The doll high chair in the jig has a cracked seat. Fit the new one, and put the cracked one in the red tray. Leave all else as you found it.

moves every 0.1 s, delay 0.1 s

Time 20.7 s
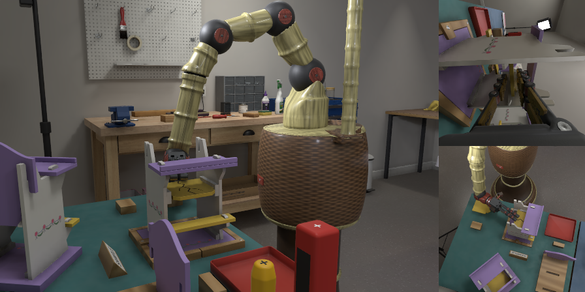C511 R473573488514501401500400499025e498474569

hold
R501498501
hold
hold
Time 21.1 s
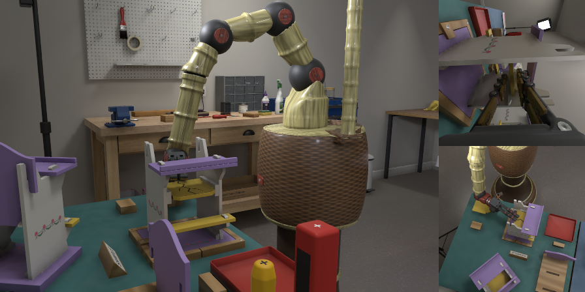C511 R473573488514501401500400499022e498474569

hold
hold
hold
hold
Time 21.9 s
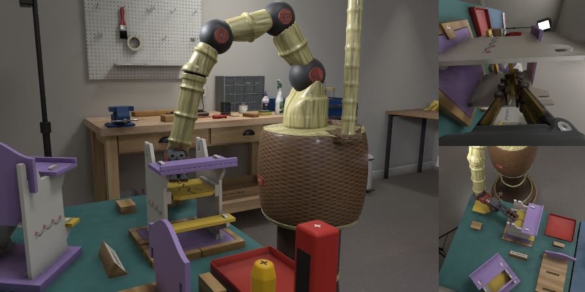C511 R472573489514501401500400499008e498474570

R482498538
R480498541
R480498541
R480498540
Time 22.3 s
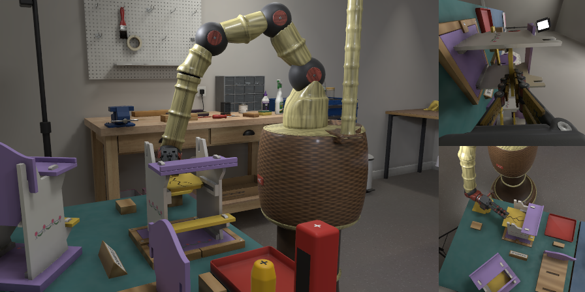C511 R464573504514501401500400499008e493475581

R480496540501501500500
R481486537503503500500
R482474531507504500500
R488463517511506500500
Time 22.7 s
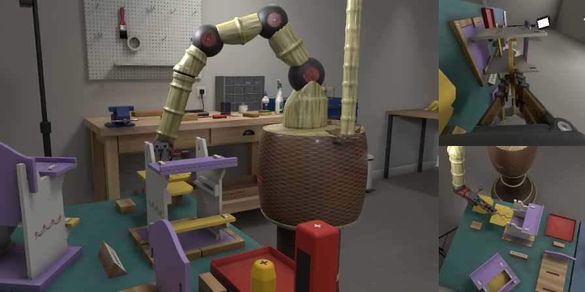C511 R455571521512503401500400497008e491474593

R494455504513509500500
R497449497515510500500
R497448495516509499500
R496447495516509499500
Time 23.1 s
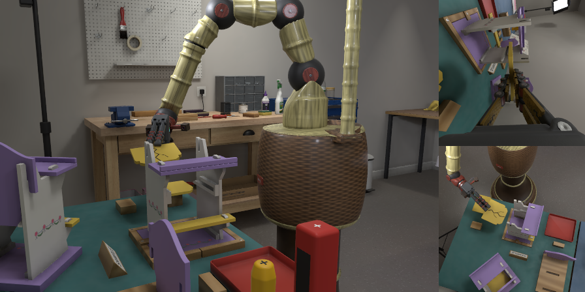C511 R451554525499522402498402478008e505448595

R496448496515510499500
R499449495515510499500
R502451492515511499500
R506454484514512499500
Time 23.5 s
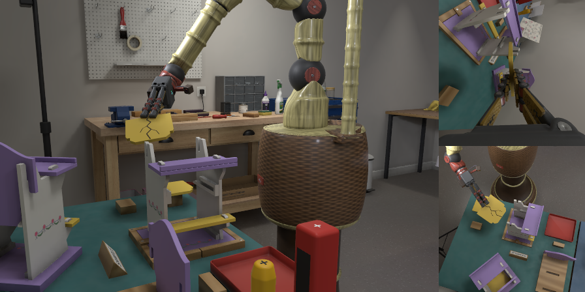C511 R449532523485545412492411456008e530422592

R512459477513512499500
R519467470512513499500
R525475464509513500500
R529485460506512500500
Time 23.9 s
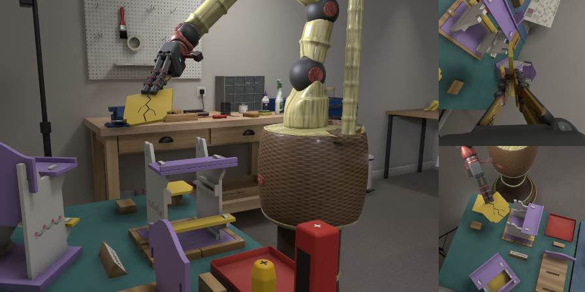C511 R454515512470562428480422441008e554408589

R530494459504511500500
R531500459502510500500
R532502458501509499500
R533501458500508499500
